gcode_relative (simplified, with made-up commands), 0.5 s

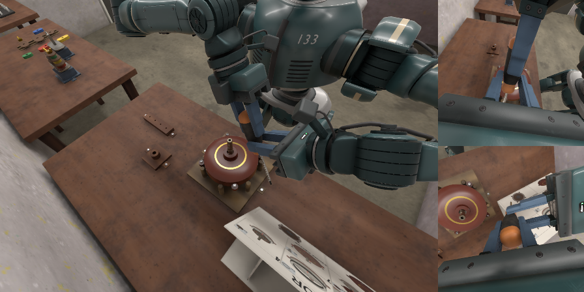R 375 83 302, 9 46 -88, 12 87 47, 29. L 380 106 279, -2 -85 -53, -100 6 -6, 29. Base. Camera 604 220 623, -39 -41 -82, -64 77 -8

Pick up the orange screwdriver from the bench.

T1 G91 G1 X0.0 Y0.0 Z0.0 A0.0 B0.0 C0.0 S0.3
T2 G91 G1 X0.0 Y0.0 Z0.0 A0.0 B0.0 C0.0 S54.5
